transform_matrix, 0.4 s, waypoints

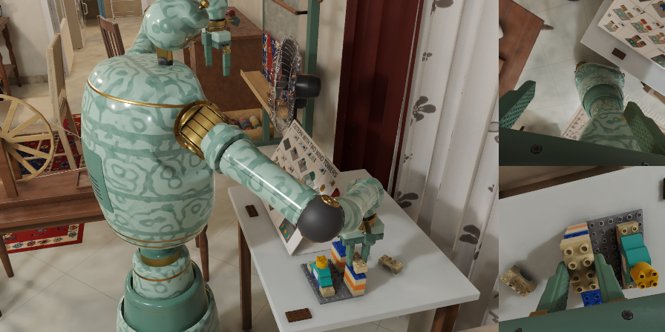R 418 -411 104, 0 -1 -100, -96 29 0, 31. L 352 225 484, 1 2 -100, 1 -100 -2, 110. Base. Camera -320 -1088 932, 45 75 -49, 85 -52 -1
right matrix: -0.292 -0.956 -0.003 0.418 -0.956 0.292 -0.008 -0.411 0.008 0.000 -1.000 0.104; gripper: 0.031
left matrix: 1.000 0.008 0.006 0.352 0.008 -1.000 0.018 0.225 0.006 -0.018 -1.000 0.484; gripper: 0.110
base: 0.000 0.000 0.000

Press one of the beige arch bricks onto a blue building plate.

right matrix: -0.291 -0.957 -0.003 0.419 -0.957 0.291 -0.007 -0.411 0.008 0.001 -1.000 0.091; gripper: 0.000
